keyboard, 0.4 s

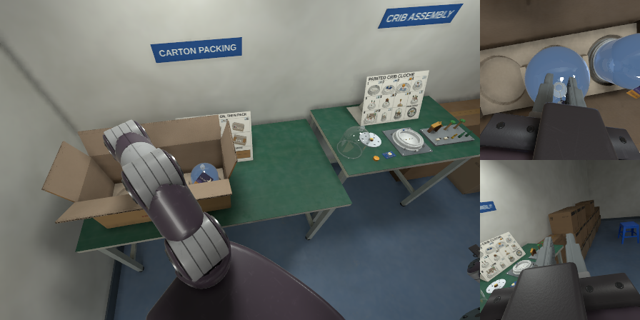R 786 543 226, 80 -17 57, 58 -1 -81, 21. L -376 794 569, 6 94 34, 99 0 -17, 22. Base. Head 35 52. Camera 1054, 0 79 61, 100 0 0

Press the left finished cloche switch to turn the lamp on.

L> f29 x22
